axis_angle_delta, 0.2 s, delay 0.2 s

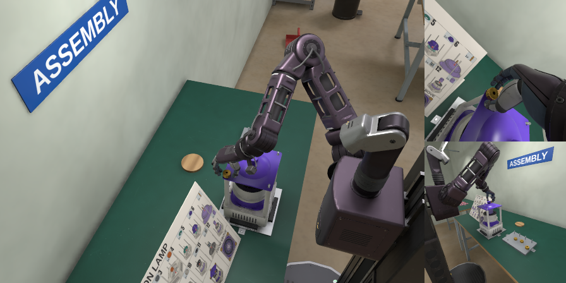R 411 -65 256, 0 0 -100, 100 -2 0, 32, tips 13 16 104, 20 62 106, 5 61 105, -8 34 52, -18 33 48. Base. Camera 220 554 1124, 24 -63 -74, -95 -31 -3

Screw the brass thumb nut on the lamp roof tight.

position: -0.1 0.0 0.1; rotation: 0.00 0.00 1.00 46.5; gripper: 3.1; thumb: 0.0 0.1 0.0; index: 0.0 0.0 0.0; middle: 0.0 0.0 0.0; ring: 0.0 0.0 0.2; little: 0.0 -0.1 0.1
base: 0.0 0.0 0.0
